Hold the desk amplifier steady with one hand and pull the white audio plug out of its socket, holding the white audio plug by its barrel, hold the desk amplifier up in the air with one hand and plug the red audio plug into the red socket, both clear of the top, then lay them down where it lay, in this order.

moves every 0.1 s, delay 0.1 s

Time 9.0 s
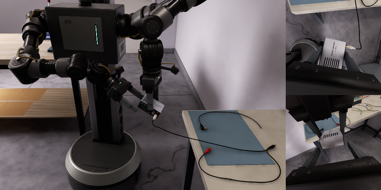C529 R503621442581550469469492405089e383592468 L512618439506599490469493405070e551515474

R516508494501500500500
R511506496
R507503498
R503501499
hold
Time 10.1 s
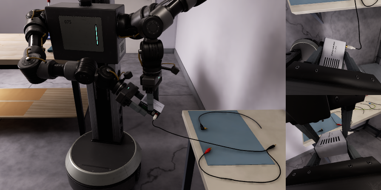C529 R508624440581551470469493405070e389592470 L512618439506599490469493405070e551515474

R500499500500500500490
R500499500500500500490 L499500500499500500519
R500499500500500500490
hold
R500499501
hold
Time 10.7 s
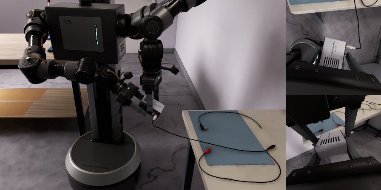C529 R508624440581551470469493405070e389592470 L512618439506599490469492405089e551515474

hold
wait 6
R499498501 L499491501
L499484501
L500479499501496502500
R500499500 L501480497502492504500
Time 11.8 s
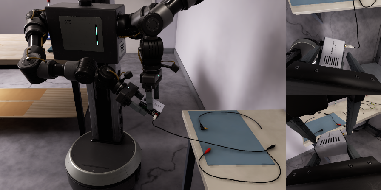C529 R508624440581551470469493405070e389592469 L512614439506599490469492405089e552512477

L501488496502488506500
L500496496503484508500
L500500495503482509500
L501500495503482509497
L501501495503483508500
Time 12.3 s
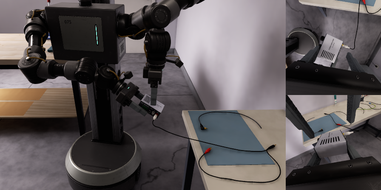C529 R508624440581551470469493405070e389592469 L512610437494600495496494400089e557515481

L501501494503483508484
L501502493503483508500
L501502492503482509487
L501502492503482509500
L502501492502483508487
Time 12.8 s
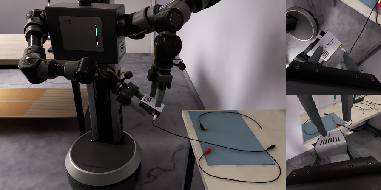C529 R508624440581551470469493405070e389592469 L513611433480598497529502404060e563521483

L501501493502483508500
L501501493503483509487
L501501492503482509500
L501501492503482508492
L501501492503482508500
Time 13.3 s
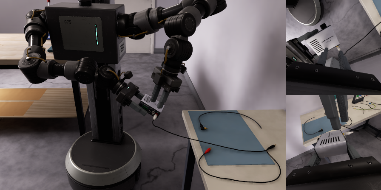C529 R508624440581551470469493405070e389592469 L514612429467594493556514419027e569528486

L502501492502483509500
L502501491502483509500e512520508
L502501491503483509500
L501502492503482508500
L501501493503482508500
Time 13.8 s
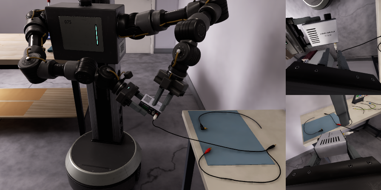C529 R508624440581551470469493405070e389592469 L515613424456588486576529441026e574537490

L500501494502483508500
L500502495502483509500
L499509497502486507500
L497516498502490505500
L494520502
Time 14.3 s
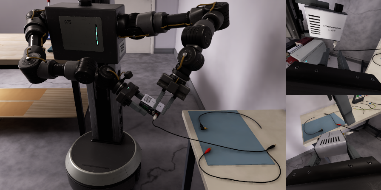C529 R508624440581551470469493405070e389592469 L515616422449583476584542467026e578544493

L493518505
L495513505
L497507504
hold
hold
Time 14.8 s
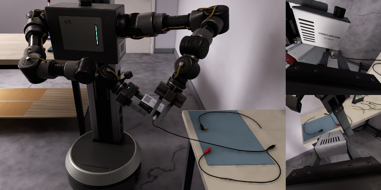C529 R508624440581551470469493405070e389592469 L513623423449582475585543469026e578546493

L500500500
L500500500500500500474
hold
hold
hold
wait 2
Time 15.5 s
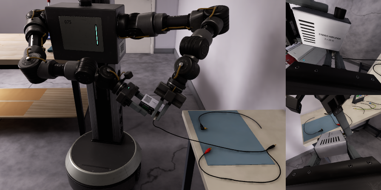C529 R508624440581551470469493405070e390592470 L513623423449582475585543469010e578546493

hold
hold
R499499502499499500500 L498498496499500500500
R500499504 L497496492498501500500
R502499507500498500500 L496495489
R503499511 L496495488497500500500
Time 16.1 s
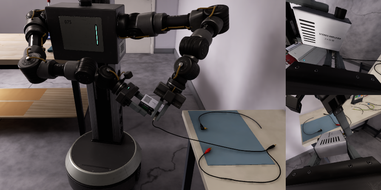C529 R508624439580551468467492406070e390592469 L512622422449582476584543468010e577545491

R504499513501495500500 L496494487496500501500
L497494486
R500500503 L498498493
L497498495
R500499501 L497498496
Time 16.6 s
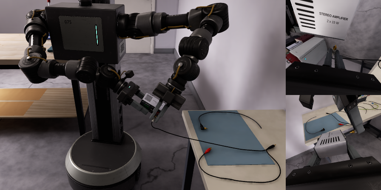C529 R509624443581551472471493405070e390592470 L510621417448581473584543466010e576544489

L498499496
L498499495
R499499499 L498500495
R498499497 L498501496
R497500496500501499500 L499502498501499500500
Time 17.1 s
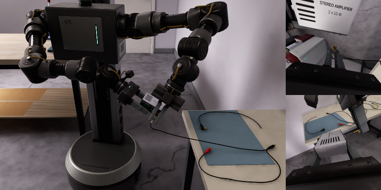C529 R509624442581551472471493405070e390592469 L510621414448581473584543466010e574542486

R497500496 L500503499502498499500
R497499496500502500500 L501504500502499499500
R498499497
hold
R500499500
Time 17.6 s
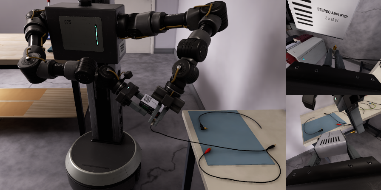C529 R508624440580551470469493405070e389592469 L510622414449582475585543469010e573542485

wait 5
L499499500
hold
hold
hold
L504495505500501499500
L509488509499502498500
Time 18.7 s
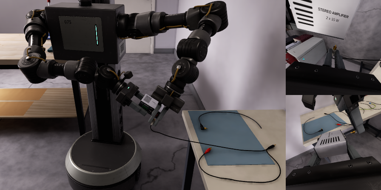C529 R508624440580551470469493405070e389592469 L510622414449582475585543468010e573542485

L518478516498505495500
L526470522497507493500
L533470527497508492500
L538477528497509491500e515515529
L544494525497510491500
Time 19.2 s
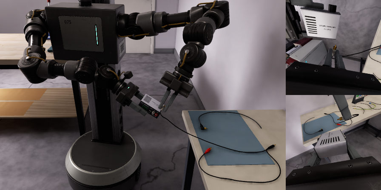C529 R508624440581551470469493405070e389592469 L523609425455586475585532457010e581545500

L548511521497510491500
L548522519498509491500
L545526517498508492500
L533521514498505494500
L521514511499503496500e503521509
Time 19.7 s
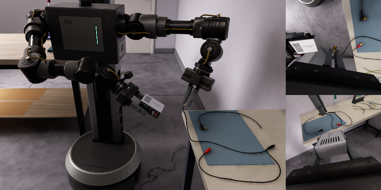C529 R508624440580551470469493405070e389592469 L547617435463590477580518442010e586564510

L515510508500502496500e502505508
L514509508500502497500e502502509
L514508507499503497500e502503509
L515508508499503497500e502503510
L523513513499503497500e503505515
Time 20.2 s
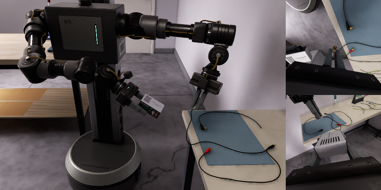C529 R508624440580551470469493405070e389592469 L555622439467591477578513438010e587567514

L533518520498504495500e504508523
L540522525497506494500e503512528
L542525527497507493500e502513528
L536530524498506494500e500514525
L528537518499504496500
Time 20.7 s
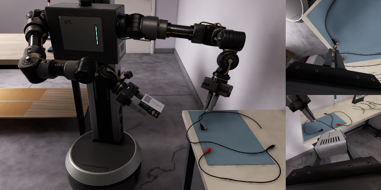C529 R508624440580551470469493405070e389592469 L574633450473593476572503431010e588572527

L517537511499502498500
L507531505e498512507
L501520501e498511503
L499511499
L499505501
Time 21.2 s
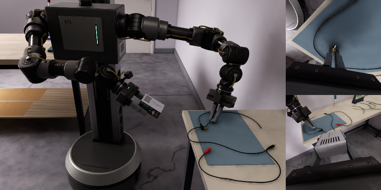C529 R508624440580551470469493405070e389592469 L580648454474593475570500429010e588577530

hold
hold
L499502500500500500516
hold
hold
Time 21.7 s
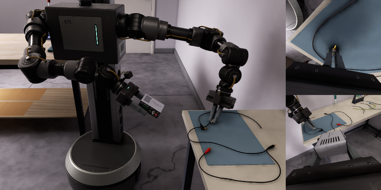C529 R508624440581551470469493405070e389592469 L580649454475593475570500429013e587577530

hold
L498502502
L499498503
L501492504
L501482498501500500500
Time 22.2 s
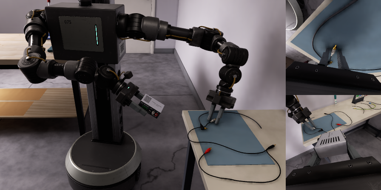C529 R508624440580551470469493405070e389592469 L580647454475593475570500429026e587578531

L499474489501500499500
L493477475502500498500
L486488462
L482496453502501498500
L481498452502501498500
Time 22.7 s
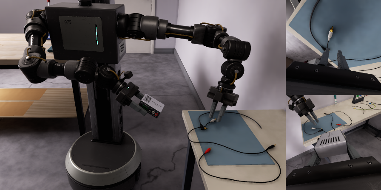C529 R508624440580551470469493405070e389592469 L575639439477595478570500428026e587567515

Re500501500 L482497453502500497500e486460446
L482497453502500497500e480457446
L483495454502500498500e474461446
L482498456502500498500e470471448
L485498464501500498500e472478458
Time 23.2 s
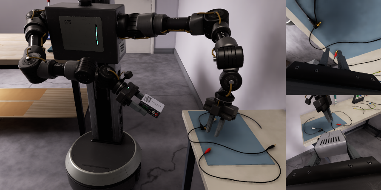C529 R508624440580551470469493405070e389592469 L566638415481597482569501428026e575547486

L490499476e480486473
L494499488
L498499496
hold
hold
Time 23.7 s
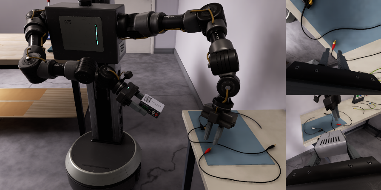C529 R508624440580551470469493405070e389592469 L563638408482597483569500428026e569544478

L499501500
L499505499
L498510499
L497516498
L496519497e494504491
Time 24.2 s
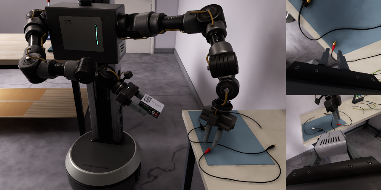C529 R508624440580551470469493405070e389592469 L562642407482597483569500428026e568546477

L496518497e494502492
L497513498e495502493
L498508499e497501496
L499504499e498500498
Le499500499
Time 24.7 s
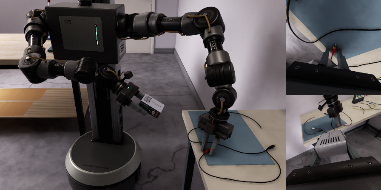C529 R508624440580551470469493405070e389592469 L561649406482597483569500428026e566547473

hold
hold
L499499501500500500474
hold
L500499500
hold
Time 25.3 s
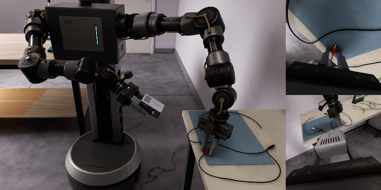C529 R508624440580551470469493405070e389592469 L561649406482597483569500428018e566547473

L500500500
hold
hold
hold
L499492500
L499482500
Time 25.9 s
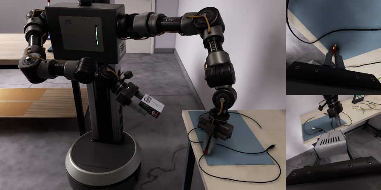C529 R508624440580551470469493405070e389592469 L561648406482597483569500428010e566546473

L498467501
L495456502500499501500
L484457502501497503500
L472466503502495505500
L462478502504491508500
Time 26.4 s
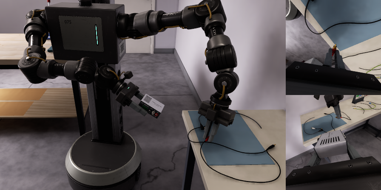C529 R508624440581551470469493405070e389592469 L557630407480596482572502430010e567536478

L456487502505488512500
L451492504506487513500
L447493504506486513500
L444492504505486514500
L445492504505486514500
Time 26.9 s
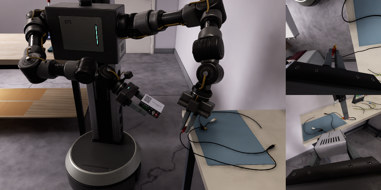C529 R508624440580551470469493405070e389592469 L532624408464592485583524450010e567537478

L454494505505486514500
L462495506505487513500
L473496512503492508500
L482497518
L491499517
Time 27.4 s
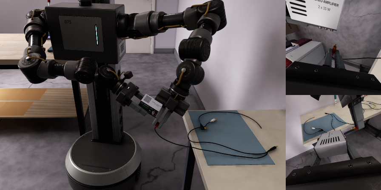C529 R508624440580551470469493405070e389592469 L512622413451585483585543469010e570541481

L498500511
L501500505500500501500
hold
hold
hold
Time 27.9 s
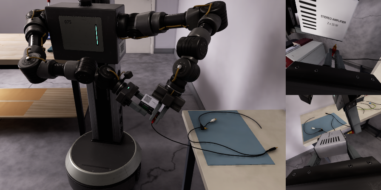C529 R508624440580551470469493405070e389592469 L511622417450585483584544469010e572542483

hold
hold
hold
L500501503
L501501506
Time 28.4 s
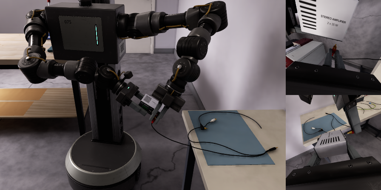C529 R508624440580551470469493405070e389592469 L511622417450585483584544469010e572542484

L501500506
L501500505
L501500504
L501500504
L500500504
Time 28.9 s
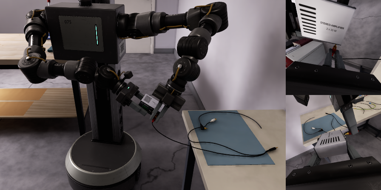C529 R508624440580551470469493405070e389592469 L511622419450585483584544469010e574543486

L500500504
L501500505
R499499499 L502501506501500500500
R499499497 L503502509
R498499496500502499500 L504503512502499499500
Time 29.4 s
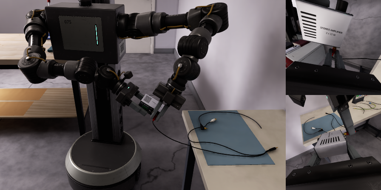C529 R508624440581551470469493405070e389592469 L512622421450585483584544469010e575543487

R496499494 L505504514
R495499490499505500500 L505505515503499499500
R494499487 L505506515504500499500
R494499486 L505506516
R494498485 L505506516504501499500
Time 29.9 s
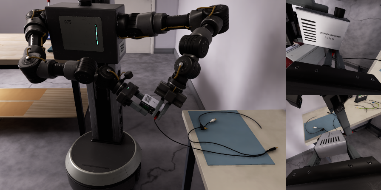C529 R509624441581552474472494404070e390591469 L514623425450585481585544472011e578546492

R493498485498508499500 L504505515
R493498484 L503505513
L502505511
R494498485498508499500 L499503505
R495498488498507500500 L497501499502504499500
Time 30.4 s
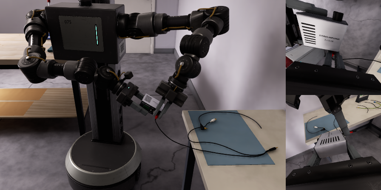C529 R509624442582551474473494404070e389592469 L514623427450585481586544473010e578546492

R497498493498505500500 L495499495501504499500
R499498498 L495497492500503500500
R501498501 L496497493499502500500
R502499504500499499500 L497497494
hold
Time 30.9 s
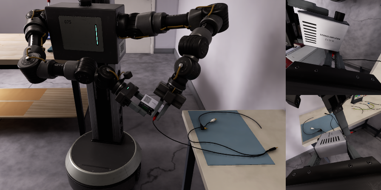C529 R508624439580551468467493406070e389592469 L513623424450585484584544469010e575543488

hold
R502500506500497500500
hold
L499498498
L500499501
R501500505 L501499504499499500516
L501499504
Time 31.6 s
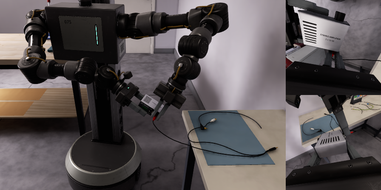C529 R508624440580551468468493406070e389592469 L513623424450585484584544469010e576544490

hold
hold
hold
hold
L500498500500500500516
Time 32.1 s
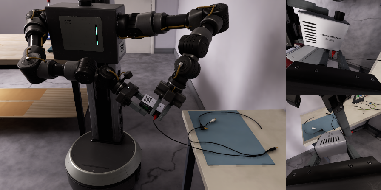C529 R508624440581551470469493405070e389592469 L513622425450585483585543469026e577544490

L503493499
L505487498500501500517
L506480501500503499500
L506477503499506498517
L504483504498510495500
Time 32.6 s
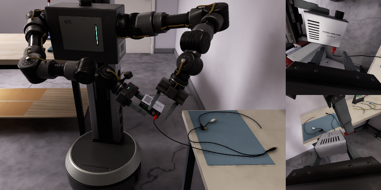C529 R508624440581551470469493405070e389592469 L515616425450585484584543466064e577542492

L501493505497515493517e494490493
L499498505497517493500
L499499505497517493500
R500499500 L499498506497517492500
L498497508497517492500
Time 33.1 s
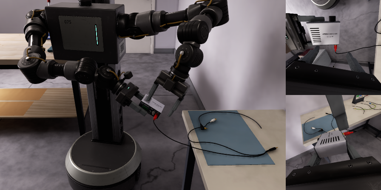C529 R508624440581551470469493405070e389592469 L516613427457590492575531442088e573535488

L498497508496517493500
L498498507496517493500
L499499507497517493500
L498498507497517492500
L497497507497517492500
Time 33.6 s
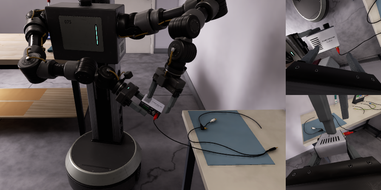C529 R508624440581551470469493405070e389592469 L515612431468595498557517419088e568528485

L498497507497517493500
L498498507497517493500
L499498507496517493500
L498498507496517492500
L498497506497517492500
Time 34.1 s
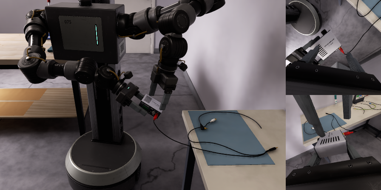C529 R508624440581551470469493405070e389592469 L514611434480598499530505405088e563522482

L498497506497517493500
L498498506497517493500
L499499506496517493500e491493496
L499499505496517493500e492493497
L499498504497517493500e491492496
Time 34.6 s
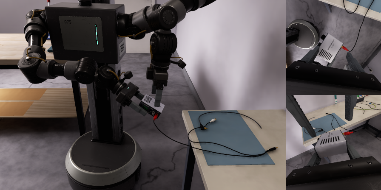C529 R508624440581551470469493405070e389592469 L514610437493600497499497400088e558517480

L499499503497517492500e490492495
L498502504497516493500
L498505505497514494500
L499512504498508496500
L500519502
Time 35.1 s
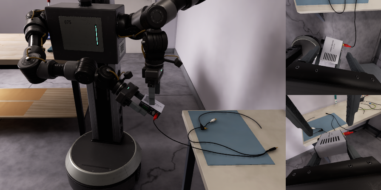C529 R508624440581551470469493405070e389592469 L513611439504600492470493405088e554514478

L500517500500500500500
L500510499
L499504500
L499501501
hold
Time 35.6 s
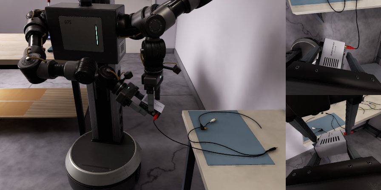C529 R508624440581551470469493405070e389592469 L513618439504600491470493405088e554517475

L500499500500500500460
L500499500500500500460
L500499500500500500460
hold
L500500500500500500460
